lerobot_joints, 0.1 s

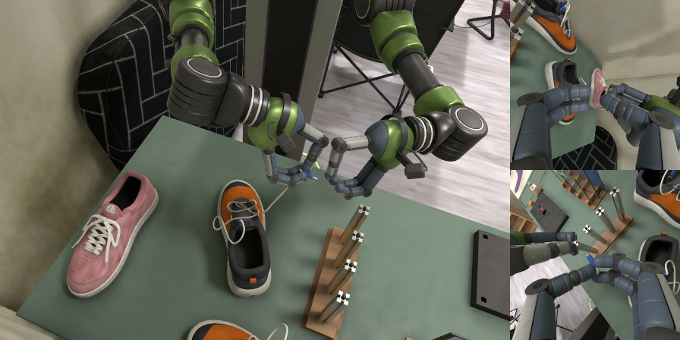R joints -21 4 102 68 -89 74, 459 107 280, 21 59 -78, 60 -70 -38, 0, tips 0 -6 128, 12 7 130, -12 2 129. L joints 25 -14 103 100 -91 69, 468 147 284, 56 -69 -46, -4 -58 82, 12, tips 0 15 129, 12 -14 130, -12 -14 131. Torso joints 803. Base. Camera 810 71 790, -55 -8 -83, -22 98 4
{"right_j1.pos": -21.1, "right_j2.pos": 3.5, "right_j3.pos": 101.8, "right_j4.pos": 68.3, "right_j5.pos": -89.0, "right_j6.pos": 74.3, "right_grip.pos": 0, "right_thumb_x.pos": 0.0, "right_thumb_y.pos": -5.8, "right_thumb_z.pos": 127.9, "right_index_x.pos": 11.5, "right_index_y.pos": 7.3, "right_index_z.pos": 129.9, "right_middle_x.pos": -11.5, "right_middle_y.pos": 2.2, "right_middle_z.pos": 129.0, "left_j1.pos": 24.6, "left_j2.pos": -13.6, "left_j3.pos": 103.1, "left_j4.pos": 99.8, "left_j5.pos": -90.5, "left_j6.pos": 68.7, "left_grip.pos": 9, "left_thumb_x.pos": 0.0, "left_thumb_y.pos": 14.9, "left_thumb_z.pos": 129.0, "left_index_x.pos": 11.5, "left_index_y.pos": -13.5, "left_index_z.pos": 130.1, "left_middle_x.pos": -11.5, "left_middle_y.pos": -14.2, "left_middle_z.pos": 130.7, "t1.pos": 802.9, "forward.pos": 0.0, "left.pos": 0.0, "turn_left.pos": 0.0}

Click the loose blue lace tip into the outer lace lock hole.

{"right_j1.pos": -21.7, "right_j2.pos": 4.0, "right_j3.pos": 102.7, "right_j4.pos": 68.1, "right_j5.pos": -89.0, "right_j6.pos": 75.7, "right_grip.pos": 0, "right_thumb_x.pos": 0.0, "right_thumb_y.pos": 6.0, "right_thumb_z.pos": 119.5, "right_index_x.pos": 11.5, "right_index_y.pos": -3.3, "right_index_z.pos": 123.9, "right_middle_x.pos": -11.5, "right_middle_y.pos": -6.2, "right_middle_z.pos": 124.1, "left_j1.pos": 27.7, "left_j2.pos": -14.9, "left_j3.pos": 103.3, "left_j4.pos": 93.8, "left_j5.pos": -97.0, "left_j6.pos": 61.7, "left_grip.pos": 9, "left_thumb_x.pos": 0.0, "left_thumb_y.pos": 14.9, "left_thumb_z.pos": 128.9, "left_index_x.pos": 11.5, "left_index_y.pos": -13.7, "left_index_z.pos": 130.1, "left_middle_x.pos": -11.5, "left_middle_y.pos": -14.5, "left_middle_z.pos": 130.6, "t1.pos": 802.9, "forward.pos": -0.1, "left.pos": 0.2, "turn_left.pos": 0.0}
